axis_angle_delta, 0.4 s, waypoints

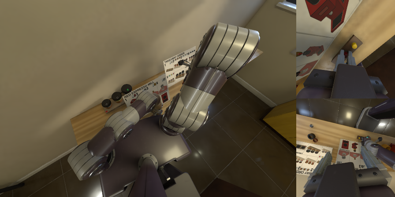R 241 -406 399, 0 0 -100, -53 84 0, 94. L 236 -212 30, 0 0 -100, -79 -61 0, 12. Base. Camera -1 -29 934, 42 -18 -89, -40 -91 0

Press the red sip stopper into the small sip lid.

right position: 0.0 0.0 0.0; rotation: -1.00 0.04 0.00 0.1
left position: 3.4 6.9 10.6; rotation: 0.79 0.61 -0.02 3.0; gripper: 0.0
base: 0.0 0.0 0.0
